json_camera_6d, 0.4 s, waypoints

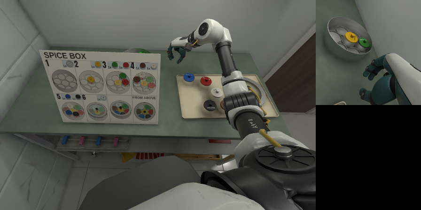R 87 -234 723, -9 49 87, -75 -61 26, 26, tips 15 26 124, 24 67 125, 7 67 125, -10 40 66, -22 39 59. Base. Camera 591, 3 -53 -85
{"arm": {"position": [0.087, -0.234, 0.723], "rotation": [-0.654, 0.628, -0.422, -0.751, -0.606, 0.262], "gripper": 0.026, "thumb": [0.015, 0.026, 0.124], "index": [0.024, 0.067, 0.125], "middle": [0.007, 0.067, 0.125], "ring": [-0.010, 0.040, 0.066], "little": [-0.022, 0.039, 0.059]}, "base": [0.000, 0.000, 0.000]}

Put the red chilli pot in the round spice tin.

{"arm": {"position": [0.235, -0.163, 0.689], "rotation": [-0.468, 0.742, -0.480, -0.879, -0.449, 0.163], "gripper": 0.026, "thumb": [0.015, 0.027, 0.124], "index": [0.024, 0.068, 0.125], "middle": [0.007, 0.067, 0.125], "ring": [-0.010, 0.041, 0.066], "little": [-0.021, 0.039, 0.060]}, "base": [0.000, 0.000, 0.000]}
